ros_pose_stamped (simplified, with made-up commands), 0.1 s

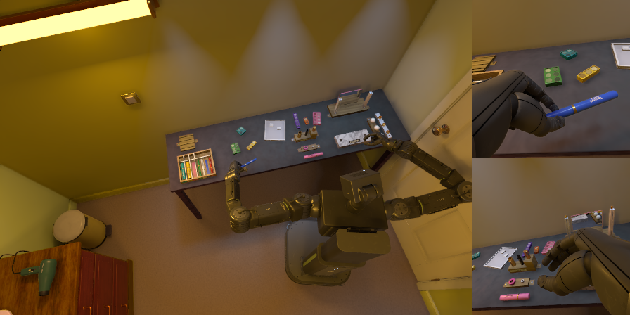R 450 -139 267, 0 82 -58, 100 0 0, 14, tips 13 26 104, 20 52 105, 5 52 106, -9 33 56, -18 33 50. L 366 533 86, 30 -44 -84, -82 -57 0, 2, tips 14 -28 105, 13 -48 106, 5 -37 53, -8 -36 47, -18 -35 43. Base. Camera -332 388 1586, 45 11 -89, 7 -99 -8
right_pose: {position: {x: 0.4501, y: -0.1388, z: 0.2670}, orientation: {x: -0.629, y: -0.627, z: -0.326, w: 0.324}}
right_gripper: {position: 0.0135}
right_thumb: {thumb_x: 0.0129, thumb_y: 0.0262, thumb_z: 0.1044}
right_index: {index_x: 0.0199, index_y: 0.0522, index_z: 0.1052}
right_middle: {middle_x: 0.0053, middle_y: 0.0524, middle_z: 0.1058}
right_ring: {ring_x: -0.0085, ring_y: 0.0334, ring_z: 0.0555}
right_little: {little_x: -0.0183, little_y: 0.0333, little_z: 0.0498}
left_pose: {position: {x: 0.3658, y: 0.5334, z: 0.0859}, orientation: {x: 0.851, y: -0.444, z: 0.247, w: 0.131}}
left_gripper: {position: 0.0025}
left_thumb: {thumb_x: 0.0141, thumb_y: -0.0278, thumb_z: 0.1046}
left_index: {index_x: 0.0134, index_y: -0.0485, index_z: 0.1059}
left_middle: {middle_x: 0.0055, middle_y: -0.0372, middle_z: 0.0535}
left_ring: {ring_x: -0.0085, ring_y: -0.0359, ring_z: 0.0475}
left_little: {little_x: -0.0185, little_y: -0.0351, little_z: 0.0434}
base: {forward: 0.0000, left: 0.0000, turn_left: 0.000}

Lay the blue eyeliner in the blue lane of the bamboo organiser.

right_pose: {position: {x: 0.4500, y: -0.1392, z: 0.2670}, orientation: {x: -0.629, y: -0.627, z: -0.326, w: 0.324}}
right_gripper: {position: 0.0140}
right_thumb: {thumb_x: 0.0129, thumb_y: 0.0263, thumb_z: 0.1044}
right_index: {index_x: 0.0198, index_y: 0.0525, index_z: 0.1053}
right_ring: {ring_x: -0.0085, ring_y: 0.0333, ring_z: 0.0555}
right_little: {little_x: -0.0181, little_y: 0.0333, little_z: 0.0499}
left_pose: {position: {x: 0.3621, y: 0.5748, z: 0.0856}, orientation: {x: 0.900, y: -0.332, z: 0.264, w: 0.097}}
left_gripper: {position: 0.0000}
left_thumb: {thumb_x: 0.0153, thumb_y: -0.0382, thumb_z: 0.1017}
left_index: {index_x: 0.0151, index_y: -0.0383, index_z: 0.1027}
left_middle: {middle_x: 0.0054, middle_y: -0.0372, middle_z: 0.0537}
left_ring: {ring_x: -0.0085, ring_y: -0.0360, ring_z: 0.0472}
left_little: {little_x: -0.0179, little_y: -0.0344, little_z: 0.0442}
base: {forward: 0.0000, left: -0.0001, turn_left: 0.000}
